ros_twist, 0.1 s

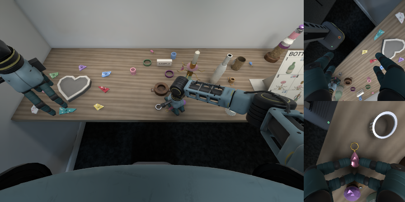R 462 -127 -3, 2 -3 -100, 87 50 0, 14, tips 18 -14 109, 19 16 108, -19 6 108, -19 -7 108. L 336 322 330, -1 0 -100, 74 67 -1, 96, tips 18 56 131, 19 -56 131, -19 -56 131, -19 56 131. Base. Head 0 60. Camera 120 1 679, 50 0 -87, 0 -100 0

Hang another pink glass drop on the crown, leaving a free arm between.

right_twist: {linear: {x: -0.003, y: -0.001, z: 0.074}, angular: {x: 0.00, y: 0.00, z: 0.00}}
right_gripper: {position: 0.000}
right_thumb: {thumb_x: 0.000, thumb_y: 0.000, thumb_z: 0.000}
right_index: {index_x: 0.000, index_y: 0.000, index_z: 0.000}
right_middle: {middle_x: 0.000, middle_y: 0.000, middle_z: 0.000}
right_ring: {ring_x: 0.000, ring_y: 0.000, ring_z: 0.000}
left_twist: {linear: {x: 0.000, y: 0.000, z: 0.000}, angular: {x: 0.00, y: 0.00, z: 0.00}}
left_gripper: {position: 0.096}
left_thumb: {thumb_x: 0.000, thumb_y: 0.000, thumb_z: 0.000}
left_index: {index_x: 0.000, index_y: 0.000, index_z: 0.000}
left_middle: {middle_x: 0.000, middle_y: 0.000, middle_z: 0.000}
left_ring: {ring_x: 0.000, ring_y: 0.000, ring_z: 0.000}
cmd_vel: {linear: {x: 0.000, y: 0.000}, angular: {z: 0.00}}
head: {pan: 0.00, tilt: 0.00}
